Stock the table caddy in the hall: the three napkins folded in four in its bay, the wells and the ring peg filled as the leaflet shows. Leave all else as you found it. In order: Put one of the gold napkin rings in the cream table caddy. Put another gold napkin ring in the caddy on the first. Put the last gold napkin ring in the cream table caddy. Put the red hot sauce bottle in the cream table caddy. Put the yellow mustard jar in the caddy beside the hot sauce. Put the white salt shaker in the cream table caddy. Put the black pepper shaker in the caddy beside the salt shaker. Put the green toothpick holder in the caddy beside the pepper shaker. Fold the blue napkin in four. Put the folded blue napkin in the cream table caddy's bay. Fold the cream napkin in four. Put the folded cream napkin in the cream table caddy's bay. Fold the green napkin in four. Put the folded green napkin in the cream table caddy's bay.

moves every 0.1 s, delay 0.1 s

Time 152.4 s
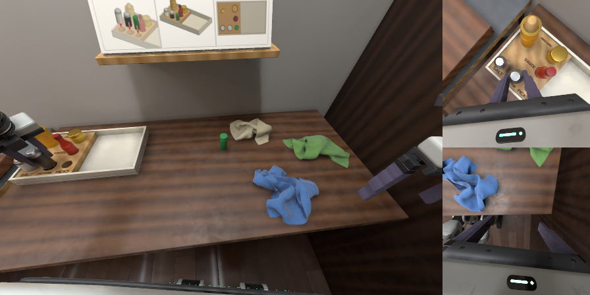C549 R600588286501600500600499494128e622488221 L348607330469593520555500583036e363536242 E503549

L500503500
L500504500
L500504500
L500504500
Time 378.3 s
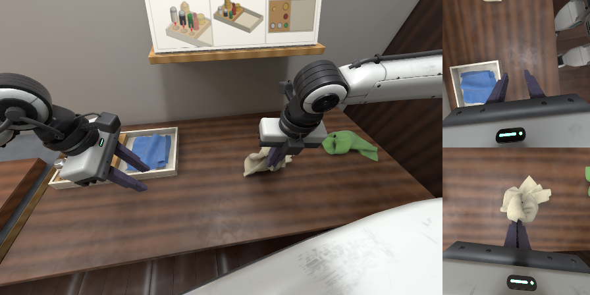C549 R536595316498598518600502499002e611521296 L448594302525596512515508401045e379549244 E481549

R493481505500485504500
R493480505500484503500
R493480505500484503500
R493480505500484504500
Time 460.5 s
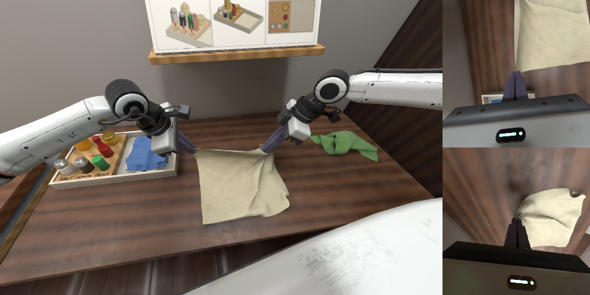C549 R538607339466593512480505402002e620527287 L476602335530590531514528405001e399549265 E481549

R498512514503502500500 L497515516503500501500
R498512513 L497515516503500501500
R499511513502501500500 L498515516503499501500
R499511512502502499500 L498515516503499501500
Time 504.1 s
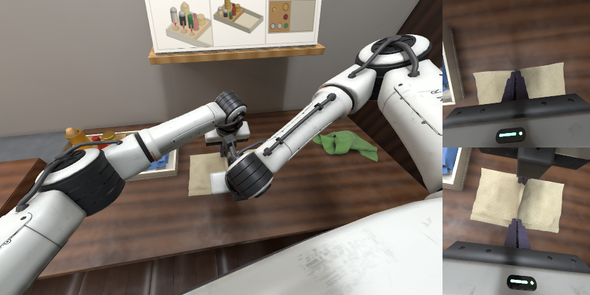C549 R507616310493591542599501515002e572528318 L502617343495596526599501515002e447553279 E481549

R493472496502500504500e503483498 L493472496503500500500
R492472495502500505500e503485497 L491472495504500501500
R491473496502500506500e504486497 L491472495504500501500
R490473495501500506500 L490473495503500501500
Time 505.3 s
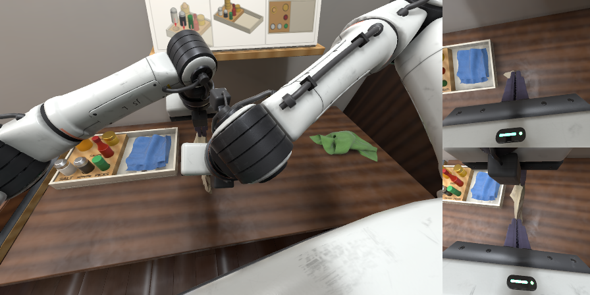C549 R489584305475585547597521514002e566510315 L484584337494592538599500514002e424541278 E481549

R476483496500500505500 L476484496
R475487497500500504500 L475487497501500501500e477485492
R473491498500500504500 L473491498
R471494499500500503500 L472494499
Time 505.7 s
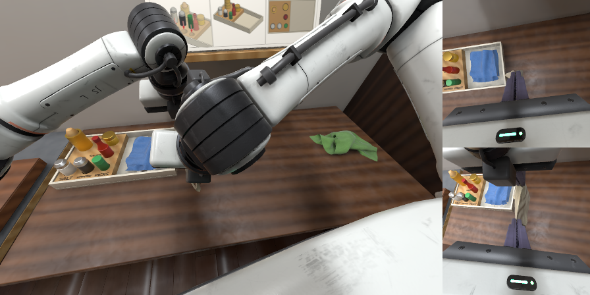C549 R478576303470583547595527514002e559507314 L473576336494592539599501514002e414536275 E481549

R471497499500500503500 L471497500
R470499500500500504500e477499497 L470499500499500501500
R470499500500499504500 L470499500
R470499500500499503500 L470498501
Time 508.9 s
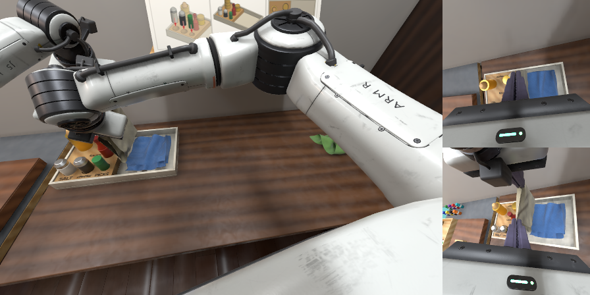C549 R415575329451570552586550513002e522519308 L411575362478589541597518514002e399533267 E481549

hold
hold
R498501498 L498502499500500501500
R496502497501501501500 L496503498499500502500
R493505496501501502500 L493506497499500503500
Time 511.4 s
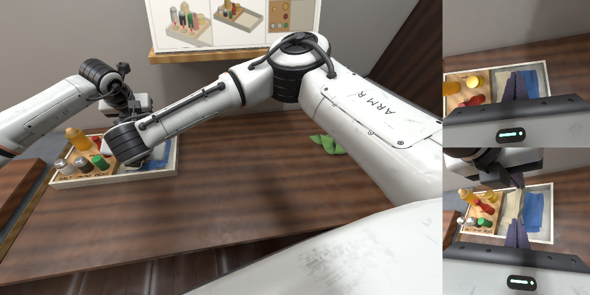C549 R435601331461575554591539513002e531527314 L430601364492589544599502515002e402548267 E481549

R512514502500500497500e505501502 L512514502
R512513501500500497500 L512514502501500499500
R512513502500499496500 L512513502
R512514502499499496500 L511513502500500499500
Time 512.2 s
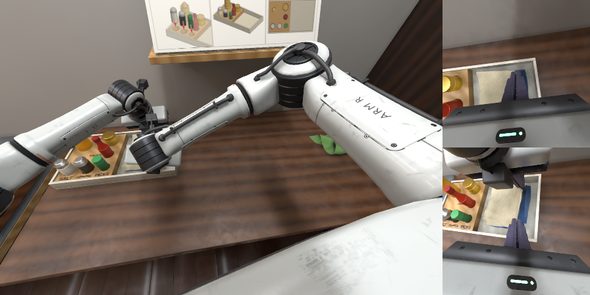C549 R445613332468579553595529514002e533531315 L441613365495589544599498514002e408554270 E481549

R504505500500500498500 L504506501
R503503500
R501501500
L500500500
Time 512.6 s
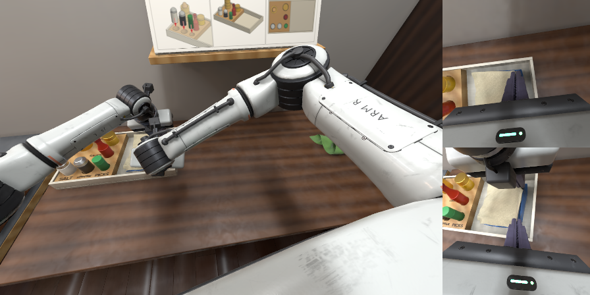C549 R447615333470579553595526514002e533531315 L442615365495589544599499514002e409554270 E481549

hold
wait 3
R501500500500500499510 L501500500500500499506
R502500500500500499511 L502500500500500499511
R502500500 L502500501
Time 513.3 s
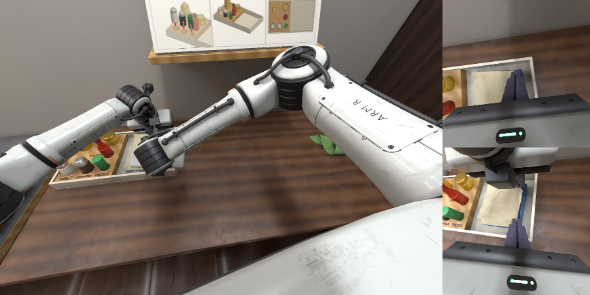C549 R447615333471579553596526514002e533531315 L442615365495589544599498514002e409554270 E481549

R502500500500500500518 L502500501500500500517
R502500501 L502500500
R502500501 L502500500
Re501496500
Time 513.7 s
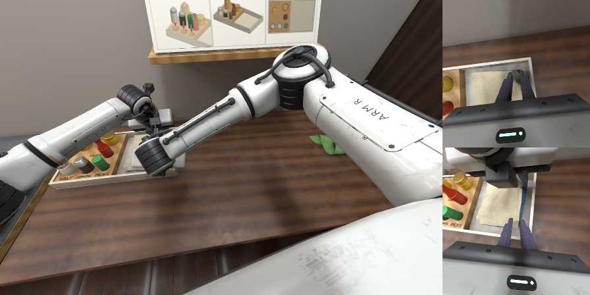C549 R448615333471579553596526514020e534531315 L443615366496589544599498514019e409554270 E481549

hold
hold
hold
hold
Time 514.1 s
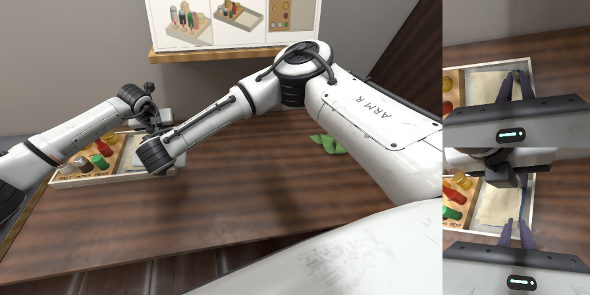C549 R448614333471579553596526514020e534530315 L443614366496589544599498514019e409554270 E481549

R501497498 L500498499
R502493496 L500495497501500499500
R504489494 L500490494501500497500
R506486491 L499487492501500496500
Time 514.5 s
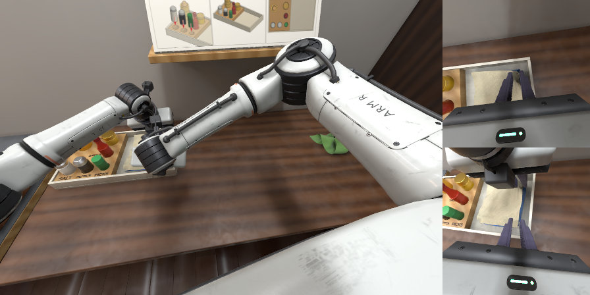C549 R449612332471579553596526514020e534529315 L443613365497589545599496514019e408554270 E481549

R509484489 L497484490501499496500
R511482488 L496483489500499496500
R513483487499500499500e509485501 L494483488
R515484488e511484501 L491484488499501499500
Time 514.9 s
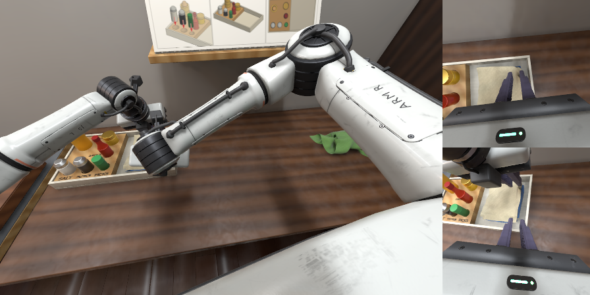C549 R453605326471579553596526514020e537525316 L442606360501589546598491515019e402553266 E481549

R516485488498500498500e512486501 L490484488498501499500
R516486489498499498500e511489500 L489485488
R515487490498499498500e511489500 L490485489499500500500
R514488491e511490500 L491487490499500500500
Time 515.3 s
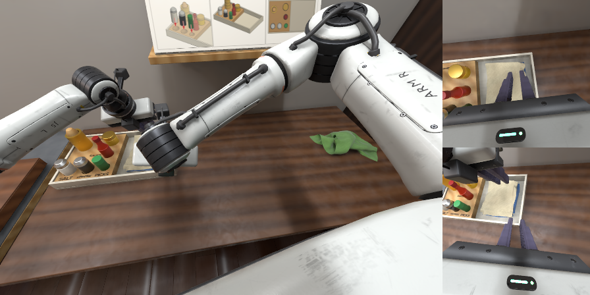C549 R461598321472582551596524515020e544517316 L437598354503589545598490515019e395550262 E481549

R510491493499500499500 L494491493
R506495495 L496495496499500500500
L498497498
hold
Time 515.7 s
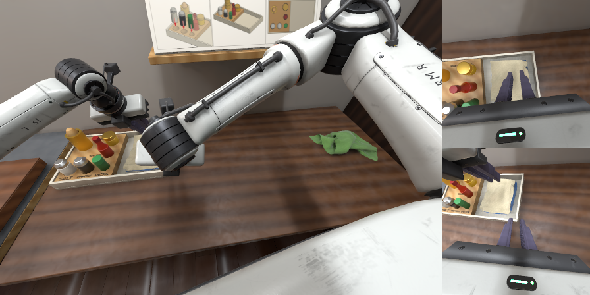C549 R464595318473582550596523514020e546515316 L435595352503590544598490515019e393548260 E481549

R500500500 L500500500
hold
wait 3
R506499500499500499505 L500499497
R514497500498500499511 L500498494499500500500
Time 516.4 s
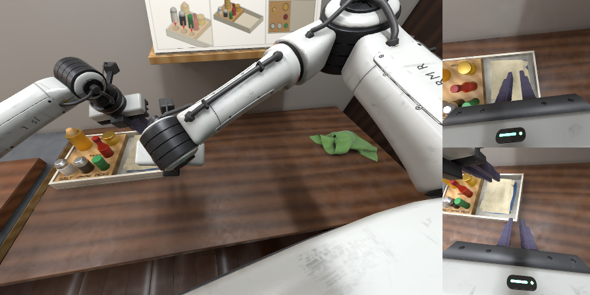C549 R464595318473583550596523514020e546515316 L435595352503590544598490515019e393548260 E481549

R524495500497499498500 L500497489498500500500
R532494499496499497516 L501495485
R538494499495499496500e537491498 L500495482498500500500
R542493499494499495505e540490495 L499495481498500500500
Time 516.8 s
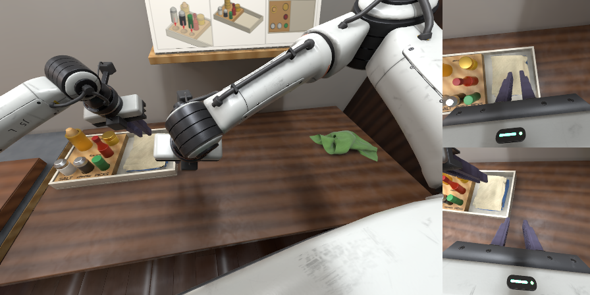C549 R476593318475586545597520514036e556514316 L435593346503591542598490515019e391548259 E481549

R543493499494499495500e544494494 L500494481498501500500
R543493500494499496504e545497491 L501494481497501500503
R543494502495500496500 L502495482498504501500
R543495504495500496504 L503497484499507502505
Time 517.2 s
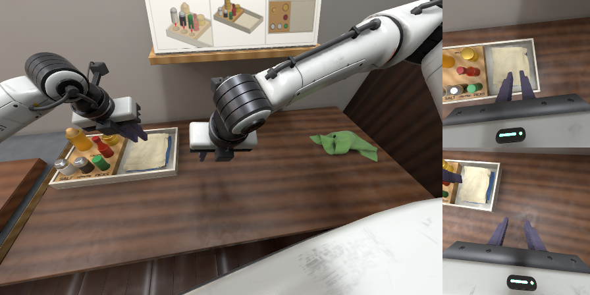C549 R497589318481591536598515514045e581511312 L435591337503592539599491512019e386546254 E481549

R543497505495500496500 L505498485499510503500
R542497508495500496504 L506499487499513503500
R542498509495500496500 L507499488499515504500
R542498510495500496503e536507477 L507500488500515504504
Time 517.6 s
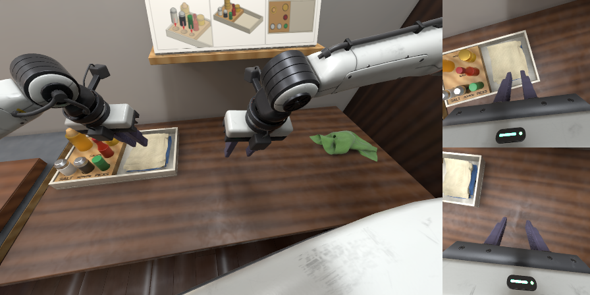C549 R514588320484594530598512514053e596514306 L437590332505592538600496496024e385546252 E481549

R542498510496500496500 L507499488500515504500
R542498509496500496504 L507499488500516504500
R543498509495500496500 L507499488500516504500
R543498510495500496504 L507500488500515504504
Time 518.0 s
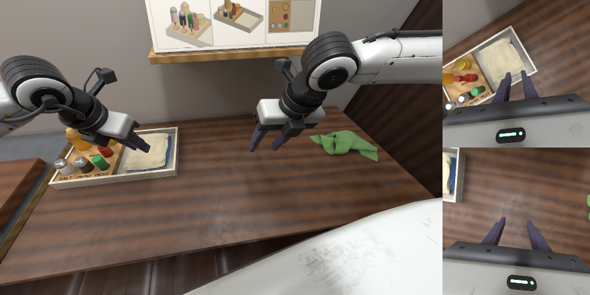C549 R533587324489597523599508514060e612518295 L440589326508593537596502473028e383545251 E481549

R542498510496500496500 L507499488500515504500
R542498510496500496504 L507499488500515503500
R542498509496500497500 L506499489500515503500
R542497510496500497500 L507500488500515504503
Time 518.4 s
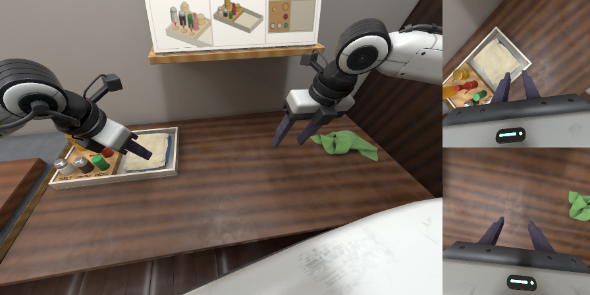C549 R554586329494599516599504514068e624526282 L444589320512593535585508448032e381545248 E481549

R542498510495500496500 L507499488500515504500
R542498510495500496500 L507499489500515504500
R541498511496500497500 L508500491500515503500
R541499513496500497503 L509500493500515503503
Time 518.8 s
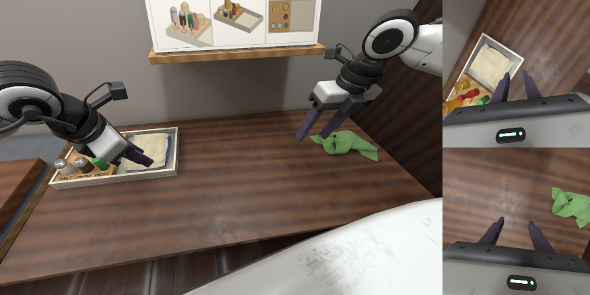C549 R570585333497600509599502514068e627529277 L447589316513594532572513432035e381544248 E481549

R540500515496500498500 L509500496500514503500
R539500515497500498500 L510500497500514502500
R540500515497500498500 L510500498501514501500
R540500516497500499500 L510500498501513502503
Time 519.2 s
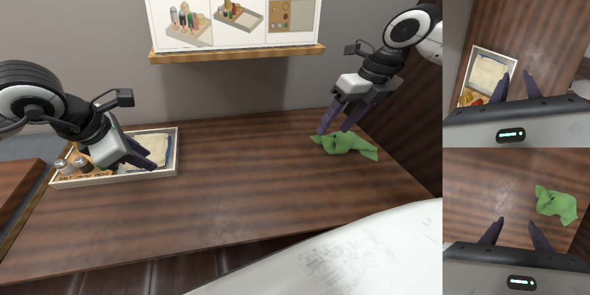C549 R588585339499600503599500515071e628531275 L451589314517594530555516418038e382544249 E481549

R539500517497500499500 L510500498500513502500
R539500516496500498500e495493507 L511500498500514502500
R539500516496500498500e494491508 L510500498501514502500
R538500517497500499500 L510500497501513501500
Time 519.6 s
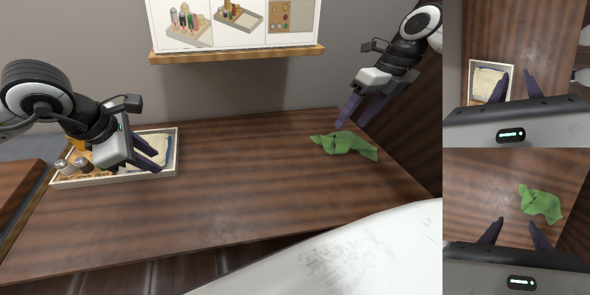C549 R608585347500600496599501515071e627529278 L456589313520594527533519408041e384544252 E481549

R536500516498500499500 L509500497501513501500
R533500514498500498500 L508500498501512502503
R524500510498500498500 L506500499500508501500
R515500507 L504500500500505500500
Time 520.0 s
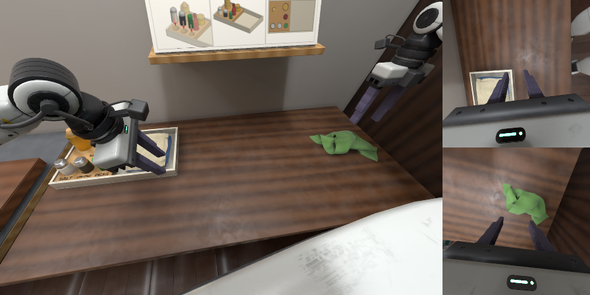C549 R621585352501600492599501515071e624527282 L459589312522594524518520404041e385544253 E481549

R507500504
R502499502 L501500499500501500500
hold
hold
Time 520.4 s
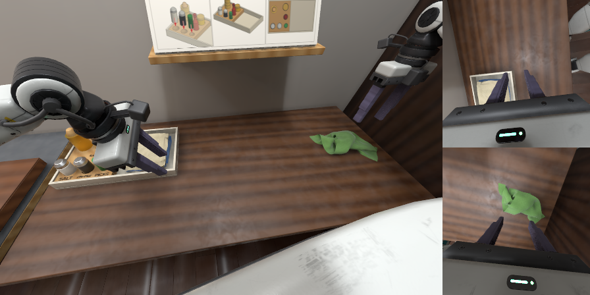C549 R624585353501600491599500515071e622526284 L460589312523594523514520403044e385544253 E481549

hold
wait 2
R503504499499500500492
R507508497499500500485
R513514495
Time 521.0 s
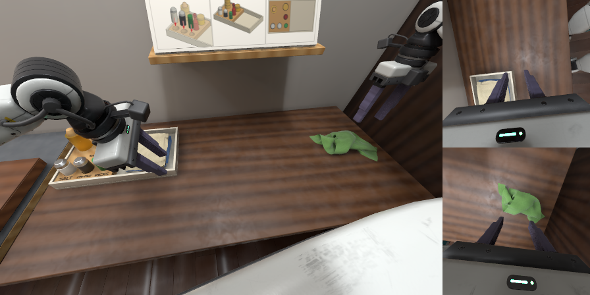C549 R625586353502600491599500515071e622526284 L460589312523594523514520403044e385544254 E481549

R518519494499500500479
R522522493498501500500
R524524492498501500494
R524525491499500499500
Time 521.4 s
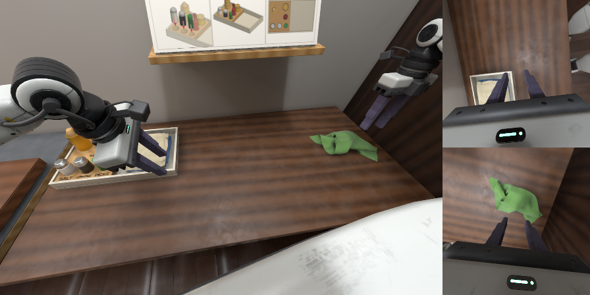C549 R632593351501599489599500514049e623528283 L460589312523594523514520403044e385544253 E481549

R524525492499500499500
R523524492499500500500
R521524493499500500500
R517524493
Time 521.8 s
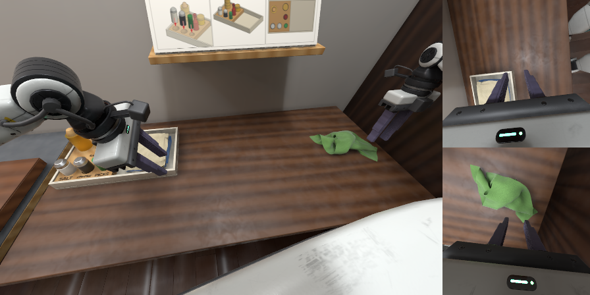C549 R644606346501599486599501514043e623532283 L460589312523594523514520403044e385544253 E481549

R513523494
R510521495
R506519497
R504517498e497501504 Le500501500
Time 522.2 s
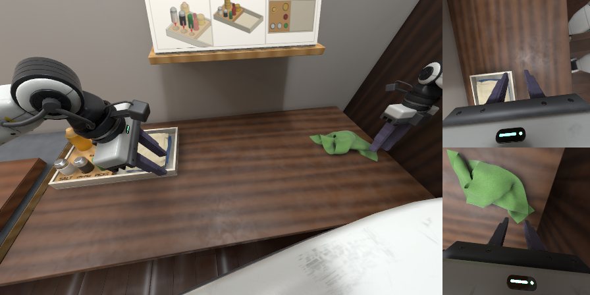C549 R649615344502599486599500514043e623534284 L460589312523594523514520403044e385544253 E481549

R502514499
R500509500
R500506500
hold
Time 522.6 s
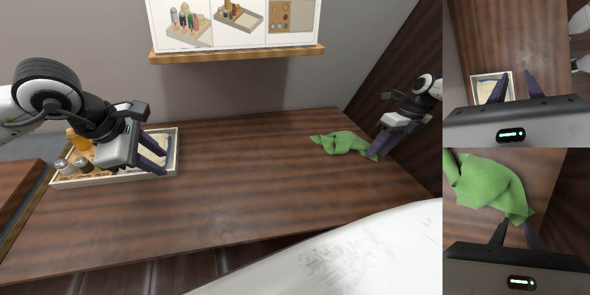C549 R650621343502599486599500514043e622534285 L460589312523594523514520403044e385544253 E481549

hold
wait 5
R500501500
R501502500
R501503501
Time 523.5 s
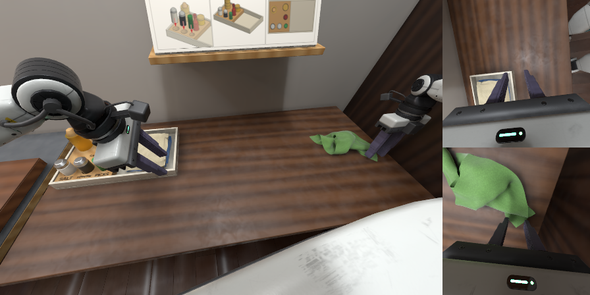C549 R650622343502599486599500514043e622535285 L460589312523594523514520403044e385544254 E481549

R500503501
R500503500
R500503499
R500503499500500500494
